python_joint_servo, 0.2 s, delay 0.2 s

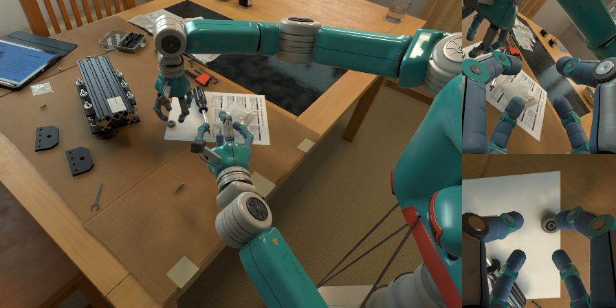R joints 65 52 -46 54 -107 93 -117, 592 -433 53, 1 1 -100, 61 -79 0, 42, tips 0 -28 123, 28 0 123, 0 28 123, -28 0 123. L joints 57 -5 -42 67 -85 27 -60, 479 -255 170, 14 -99 0, -4 -1 100, 45, tips 0 29 123, 29 0 123, 0 -29 123, -29 0 123. Torso joints 366. Camera 510 206 602, -8 -67 -74, -100 4 7
right.servo_j([1.143, 0.904, -0.796, 0.935, -1.874, 1.632, -2.040])
right.gripper.move(0.042)
right.move_thumb(0.000, -0.028, 0.123)
right.move_index(0.028, 0.000, 0.123)
right.move_middle(0.000, 0.028, 0.123)
right.move_ring(-0.028, 0.000, 0.123)
left.servo_j([0.986, -0.085, -0.727, 1.173, -1.479, 0.469, -1.051])
left.gripper.move(0.045)
left.move_thumb(0.000, 0.029, 0.123)
left.move_index(0.029, 0.000, 0.123)
left.move_middle(0.000, -0.029, 0.123)
left.move_ring(-0.029, 0.000, 0.123)
torso.move(0.366)

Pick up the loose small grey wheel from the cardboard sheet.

right.servo_j([1.143, 0.907, -0.795, 0.938, -1.872, 1.635, -2.039])
right.move_index(0.027, 0.000, 0.123)
right.move_middle(0.000, 0.027, 0.123)
right.move_ring(-0.027, 0.000, 0.123)
left.servo_j([0.988, -0.078, -0.733, 1.184, -1.487, 0.465, -1.035])
left.gripper.move(0.046)
left.move_index(0.030, 0.000, 0.123)
left.move_middle(0.000, -0.030, 0.123)
left.move_ring(-0.030, 0.000, 0.123)
